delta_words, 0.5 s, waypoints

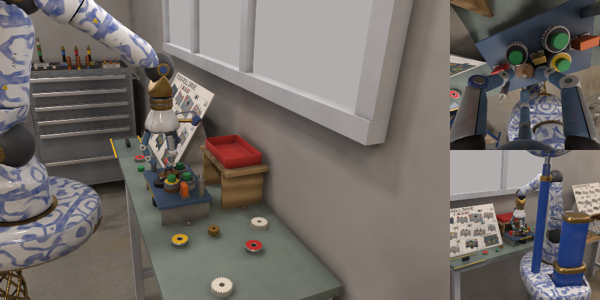R -158 387 886, 1 100 -1, -47 0 -88, 41, tips 0 -28 147, 25 14 147, -25 14 147. Base. Camera 502, 1 37 93, 100 -2 0

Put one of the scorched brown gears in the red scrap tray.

R down 36 tipaway 1 ccw 1t500501500i499499500m500500501 B500500500
